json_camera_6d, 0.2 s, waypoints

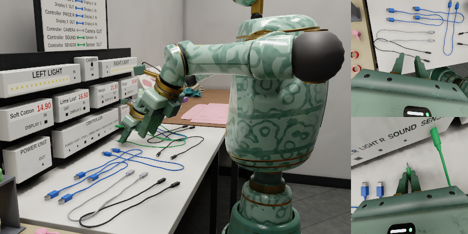R -217 93 1427, -48 80 36, 37 -19 91, 9. L -70 35 869, -40 78 48, 59 -19 78, 28. Base. Camera 425, 0 -98 -22
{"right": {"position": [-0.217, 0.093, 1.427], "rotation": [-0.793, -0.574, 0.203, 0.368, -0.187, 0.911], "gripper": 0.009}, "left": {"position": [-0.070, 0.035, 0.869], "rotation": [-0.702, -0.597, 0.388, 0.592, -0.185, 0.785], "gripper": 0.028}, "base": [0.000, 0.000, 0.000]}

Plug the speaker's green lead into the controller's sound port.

{"right": {"position": [-0.218, 0.068, 1.422], "rotation": [-0.793, -0.575, 0.203, 0.369, -0.188, 0.910], "gripper": 0.000}, "left": {"position": [-0.070, 0.035, 0.869], "rotation": [-0.702, -0.597, 0.388, 0.592, -0.185, 0.785], "gripper": 0.028}, "base": [0.000, 0.000, 0.000]}
